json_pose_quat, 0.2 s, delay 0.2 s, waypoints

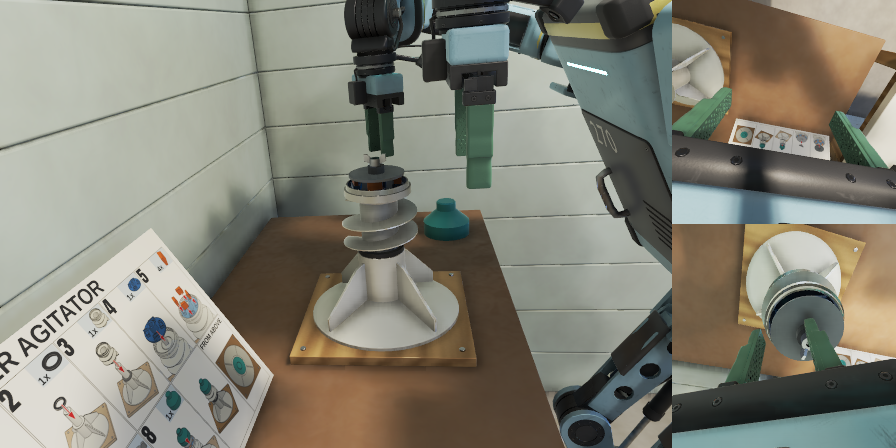R 456 -90 317, -1 1 -100, -44 90 1, 45. L 342 264 380, 0 0 -100, 0 100 0, 110. Base. Camera 394 762 507, 17 -92 -36, -99 -14 -9
{"right": {"position": [0.456, -0.090, 0.317], "rotation": [0.002, 0.226, -0.974, -0.004], "gripper": 0.045}, "left": {"position": [0.342, 0.264, 0.380], "rotation": [0.000, 0.000, -1.000, 0.001], "gripper": 0.110}, "base": [0.000, 0.000, 0.000]}

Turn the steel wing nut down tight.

{"right": {"position": [0.482, -0.057, 0.317], "rotation": [0.003, 0.329, -0.944, -0.002], "gripper": 0.046}, "left": {"position": [0.342, 0.265, 0.380], "rotation": [0.000, 0.001, -1.000, 0.000]}}
